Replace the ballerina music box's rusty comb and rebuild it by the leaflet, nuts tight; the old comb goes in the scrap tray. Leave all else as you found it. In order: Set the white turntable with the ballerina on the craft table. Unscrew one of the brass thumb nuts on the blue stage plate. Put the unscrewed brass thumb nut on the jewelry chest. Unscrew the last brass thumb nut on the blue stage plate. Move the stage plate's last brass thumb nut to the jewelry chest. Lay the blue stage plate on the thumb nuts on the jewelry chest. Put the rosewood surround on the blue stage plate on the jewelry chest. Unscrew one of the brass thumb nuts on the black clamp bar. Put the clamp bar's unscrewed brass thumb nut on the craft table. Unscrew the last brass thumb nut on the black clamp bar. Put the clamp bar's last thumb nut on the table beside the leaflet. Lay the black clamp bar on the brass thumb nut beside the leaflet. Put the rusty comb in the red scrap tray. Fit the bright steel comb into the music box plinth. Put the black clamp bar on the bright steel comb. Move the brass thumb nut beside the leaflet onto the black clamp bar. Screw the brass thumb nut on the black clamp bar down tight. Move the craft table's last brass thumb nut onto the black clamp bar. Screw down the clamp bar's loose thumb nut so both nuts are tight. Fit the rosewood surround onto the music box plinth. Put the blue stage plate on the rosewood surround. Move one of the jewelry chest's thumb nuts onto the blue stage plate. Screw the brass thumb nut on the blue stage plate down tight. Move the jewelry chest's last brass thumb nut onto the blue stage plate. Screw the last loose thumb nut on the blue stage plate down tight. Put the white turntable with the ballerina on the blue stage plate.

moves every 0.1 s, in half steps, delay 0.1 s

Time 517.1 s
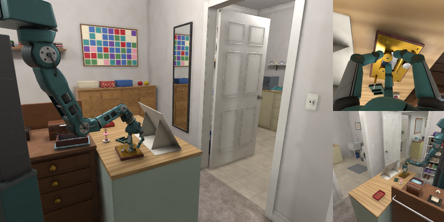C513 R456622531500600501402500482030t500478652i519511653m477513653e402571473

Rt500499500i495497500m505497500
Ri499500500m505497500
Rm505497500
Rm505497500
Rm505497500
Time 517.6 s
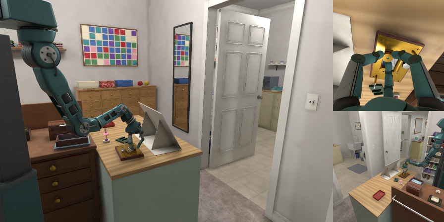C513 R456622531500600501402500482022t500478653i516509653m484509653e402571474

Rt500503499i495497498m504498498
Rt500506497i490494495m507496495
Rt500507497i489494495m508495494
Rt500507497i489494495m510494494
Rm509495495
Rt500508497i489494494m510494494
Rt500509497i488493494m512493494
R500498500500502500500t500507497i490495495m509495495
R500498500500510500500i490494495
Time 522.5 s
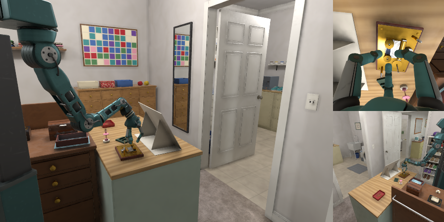C513 R453614537500600500400500494034t500475652i522513652m478513652e403568480

R494506518500466500500
R494512515500470500500
R496522511500478500500
R496528508500486500500
R498526504
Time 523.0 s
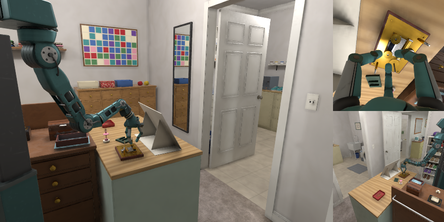C513 R452617542500600499406499466034t500475652i522513652m478513652e402569480

R498520501
R499510498
hold
hold
hold
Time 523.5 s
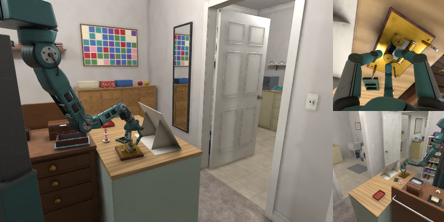C513 R451621542500600499407499464034t500475652i522513652m478513652e402569479

hold
R500502500
R500504500
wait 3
Rt500504500i496498500m504497500
hold
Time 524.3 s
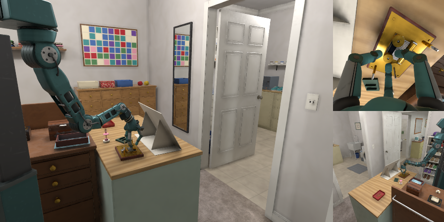C513 R451622542500600499407499464034t500475652i522513652m478513652e402569479

Rt500504500i496498500m504497500
Rt500504500i496498500m505497500
Rt500504500i496498500
Rt500504500i496498500m505497500
Rt500499500i496498500m500500499
Rt500503499i496498498m505497498
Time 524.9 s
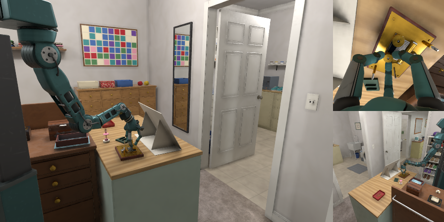C513 R451622542500600499407499464021t500481653i516509653m484509653e402569479

Rt500507497i491495495m510494495
Rt500510495i489494493m513492493
Rt500508497i491495496m510494495
R503500500t500507497i492495496
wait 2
R503500500502522499500t500509496i489494494m512493494
R501500502502544499500i489493494
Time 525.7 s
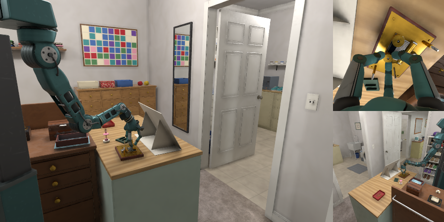C513 R451622542500600499406499465019t500482652i515509652m485509652e402569479

R501500502500554500500t500510495i488493493m514492492
R503500500500552500500
R502500499500540500500
R500500497500528500500
R499500498497520500500
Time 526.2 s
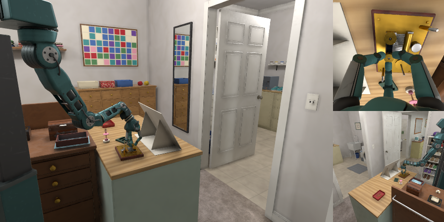C513 R452622542500600500400500506018t500483651i516509652m485508652e403567484

R499500498497518500500
R499500498500518500500
R499500498500518500500
R500500500500518500500
R500500500500520500500
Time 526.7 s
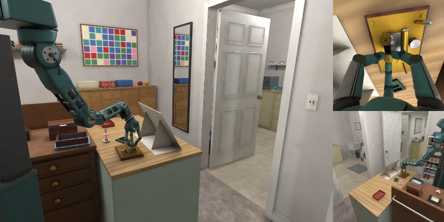C513 R451622542500600500403500522018t500483651i515509651m484509652e404565487

R500498500500520500500
R501498502500518500500
R501500502500518500500
R501500502500518500500
R501500502500518500500
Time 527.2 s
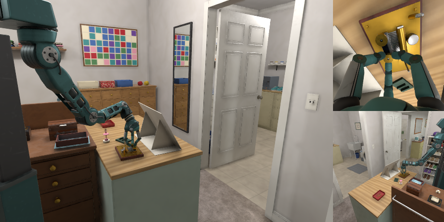C513 R451622542500600500408500539018t500483651i515509651m484509652e405563490

R501498502500520500500
R503500500500520500500
R502500499500518500500
R502500499500518500500
R502500499498522501500
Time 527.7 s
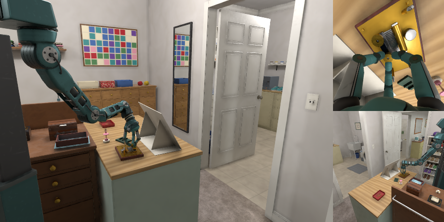C513 R451622542500600500415500553018t500482652i515509651m485508652e406561492

R503500497498534501500
R500500497500544500500
R500500497500540500500
R500500497498526501500
R499500498498520501500m512492494
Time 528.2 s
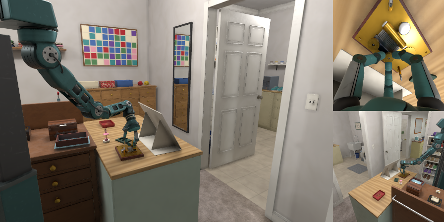C513 R452622542500600500435500576018t500483651i516509652m486508652e410557497

R499500498500520500500
R499500498500518500500
R498500501500520500500
R498500501500534500500
R500500500500544500500
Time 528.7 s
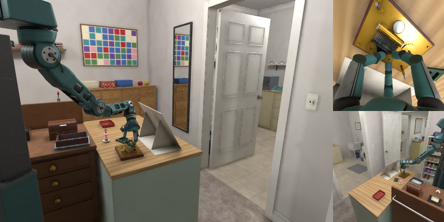C513 R451622542500600500450500587018t500483651i515509652m485509652e412554500

R500500500500532500500
hold
R502500499
R500500500m514492492
hold
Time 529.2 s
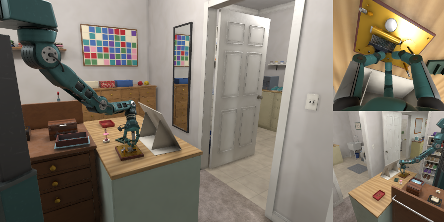C513 R451622542500600500467500594018t500482651i515509651m485509653e414550502

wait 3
Rt500508497i490494495m511493494
Rt500503499i496498498m504497498
Rt500499500i501500500m499500500
R500500497i501501500
Rt500498500i502501500m499501500
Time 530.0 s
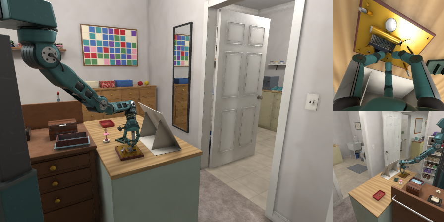C513 R451622542500600500467500594020t500481652i516509652m484509652e414550502

Rt500498500i502501500m498501500
Rt500496500i503502500m497502500
Rt500498500
hold
Rt500499500i502501500m498501499
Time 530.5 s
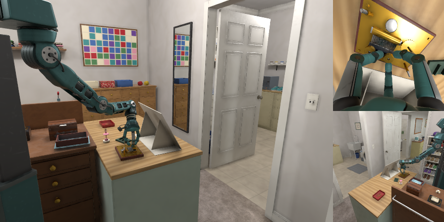C513 R451622542500600500467500594029t500477652i519511652m480511653e414550502

Rt500498500
Rm498501500
Ri501501501
Rt500499501
hold
Rt500497500i503501500m498501500
R500494500t500492500i507504500m493504500
R500490500500498500500t500487500i512507500m488507500
R500486500498490501500t500482500i515509500m485509500
R500480500497480503500t500474500i520512500m484509500
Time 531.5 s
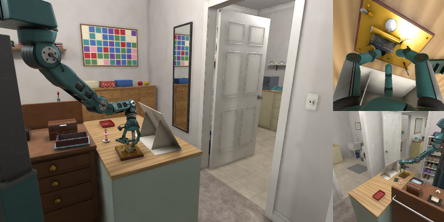C513 R451621542500600500466500594043t500471652i526515652m473516652e414551502

R499478498498472501500t500468499i525514499m484509500
R499476498503468497500t500476499i519511499m484510500
R492470509507468497500t500485500i515509500m483510500
R481462521512468496500t500489501i513507500m483510500
R458458531512460498500t500487501i514508500m484509499
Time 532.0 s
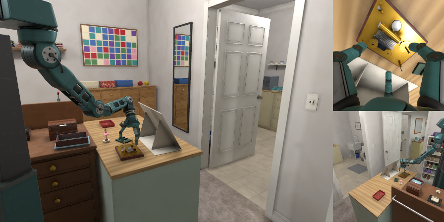C513 R451614543500600502444499583108t500434651i554531652m449530653e410556498

R434456536511450501500t500485501i515509500m484509500
R418458535510444502500
R409462530507442505500t500494500
R404466524505442506500m499501500
R403468517503442507500
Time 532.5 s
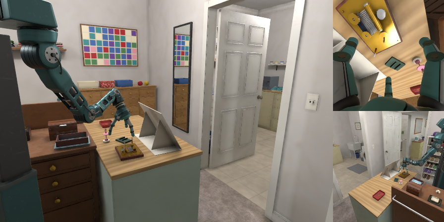C513 R433603552496599510413491549148t500416653i573542652m427542653e400562494

R405472510502440506500
R406474504501440504500
R406478499501442502500
R410478493501442502500
R412480489500440500500
